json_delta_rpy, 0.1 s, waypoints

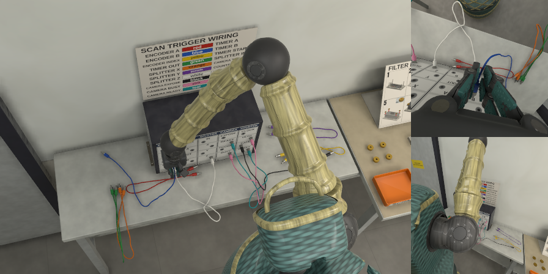R 600 -79 204, 5 -2 -100, 45 89 0, 11. Base. Camera 11 340 1729, 36 -34 -87, -65 -76 3

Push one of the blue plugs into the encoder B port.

{"arm": {"position": {"x": 12.7, "y": -22.4, "z": -44.1}, "rotation": {"roll": -0.2, "pitch": 0.7, "yaw": 0.5}, "grip": 0.00}, "base": {"forward": -0.6, "left": 0.0, "turn_left": 0.0}}
